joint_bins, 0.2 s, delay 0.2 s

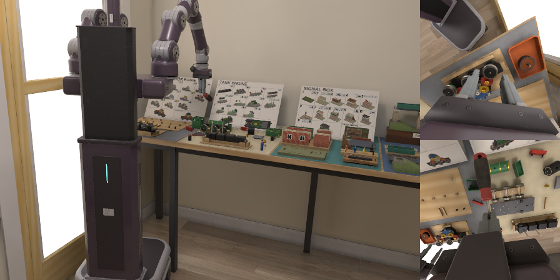R joints 17 30 21 95 0 30 0, 463 -315 227, 7 -2 -100, -29 -96 0, 5. L joints -20 32 48 91 1 9 -36, 365 76 89, 0 0 -100, 82 57 0, 47. Torso joints 829. Base. Camera -1618 -545 507, 96 8 -26, 9 -100 3

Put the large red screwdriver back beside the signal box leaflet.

128 128 128 128 128 128 128 0 122 103 122 149 120 137 184 255 128 128 128 128
